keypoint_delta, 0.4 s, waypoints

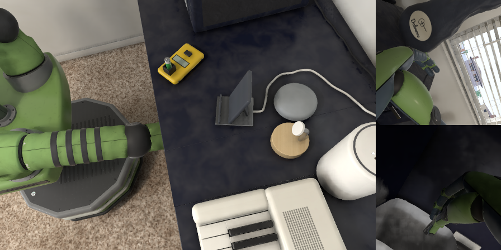R 218 1048 520, 55 81 21, 75 -59 30, 9, tips 15 30 147, 23 53 143, 5 54 144. L -167 250 666, 69 -8 -72, -72 -18 -67, 118, tips 15 27 141, 23 -110 144, 6 -110 144. Camera 1446, -10 91 41, 99 11 0

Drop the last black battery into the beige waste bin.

R505497501508494504495504498t500507500i499496499m500497499 L500500500500500500500500500
